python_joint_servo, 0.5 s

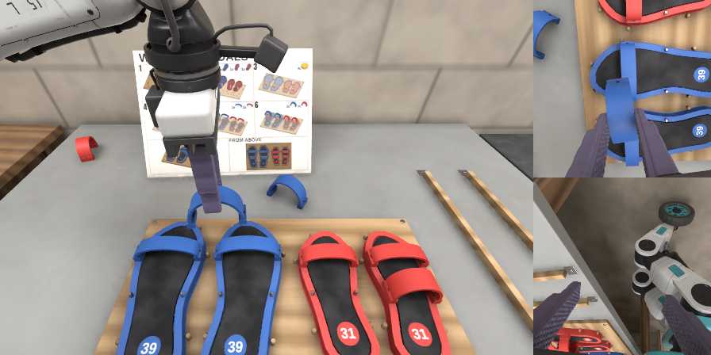R joints 70 114 -77 82 -47 102 -113, 210 -549 102, 7 61 -79, -99 11 0, 103. L joints 108 43 -83 113 -71 102 4, 385 167 172, 1 0 -100, -93 -36 -1, 31. Torso joints 280. Base. Camera 151 22 437, 72 20 -66, 26 -96 0
right.servo_j([1.224, 1.995, -1.347, 1.432, -0.818, 1.777, -1.972])
right.gripper.move(0.103)
left.servo_j([1.881, 0.756, -1.446, 1.972, -1.236, 1.787, 0.067])
left.gripper.move(0.031)
torso.move(0.280)
base.move(0.000, 0.000, 0.000)

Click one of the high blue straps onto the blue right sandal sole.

right.servo_j([1.224, 1.996, -1.347, 1.431, -0.817, 1.778, -1.972])
left.servo_j([1.839, 0.680, -1.485, 2.177, -1.252, 1.655, 0.226])
left.gripper.move(0.021)
